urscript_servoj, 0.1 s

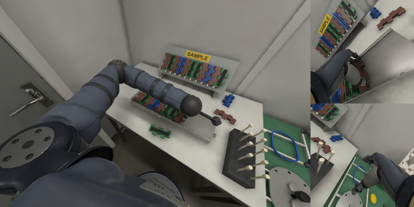R joints 65 95 -69 130 -129 46 -128, 477 -377 142, 26 0 -97, 97 0 26, 96, tips 15 -12 123, 21 106 124, 4 106 125, -13 107 122, -28 104 102. L joints 84 25 -96 120 44 -94 89, 473 45 55, 1 14 -99, -100 6 0, 41, tips 16 -8 125, 15 -82 126, 7 -45 63, -10 -43 56, -22 -41 51. Torso joints 674. Base. Head 29 50. Camera 117 37 522, 57 31 -76, 48 -88 0
servoj([1.1409, 1.6625, -1.2062, 2.2730, -2.2576, 0.8111, -2.2258]) # right
rq_move(0) # right
set_thumb([0.015, -0.012, 0.123]) # right
set_index([0.021, 0.106, 0.124]) # right
set_middle([0.004, 0.106, 0.125]) # right
set_ring([-0.013, 0.107, 0.122]) # right
set_little([-0.028, 0.104, 0.102]) # right
servoj([1.4588, 0.4405, -1.6757, 2.0870, 0.7605, -1.6365, 1.5525]) # left
rq_move(146) # left
set_thumb([0.016, -0.008, 0.125]) # left
set_index([0.015, -0.082, 0.126]) # left
set_middle([0.007, -0.045, 0.063]) # left
set_ring([-0.010, -0.043, 0.056]) # left
set_little([-0.022, -0.041, 0.051]) # left
set_torso([0.674])
set_base([0.000, 0.000, 0.0000])
set_head([0.4978, 0.8684])

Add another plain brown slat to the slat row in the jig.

servoj([1.1412, 1.6611, -1.2057, 2.2724, -2.2574, 0.8127, -2.2261]) # right
servoj([1.4592, 0.4538, -1.6743, 2.0911, 0.7636, -1.6312, 1.5441]) # left
rq_move(185) # left
set_thumb([0.016, -0.024, 0.123]) # left
set_index([0.016, -0.068, 0.124]) # left
set_ring([-0.011, -0.042, 0.056]) # left
set_little([-0.021, -0.041, 0.051]) # left
set_base([0.000, 0.000, 0.0003])
